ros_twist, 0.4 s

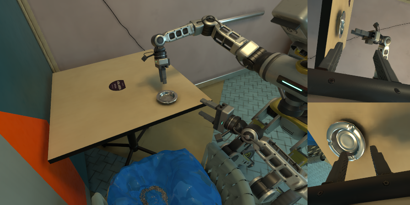R 439 -434 829, 7 34 -94, -16 -92 -35, 44. L 392 -145 838, 31 -95 0, 0 0 100, 60. Camera 776 305 1343, -26 -73 -63, -91 40 -8

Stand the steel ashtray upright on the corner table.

right_twist: {linear: {x: -0.004, y: -0.016, z: 0.108}, angular: {x: -0.01, y: 0.01, z: 0.00}}
right_gripper: {position: 0.050}
left_twist: {linear: {x: 0.000, y: 0.000, z: 0.000}, angular: {x: 0.00, y: 0.00, z: 0.00}}
left_gripper: {position: 0.060}
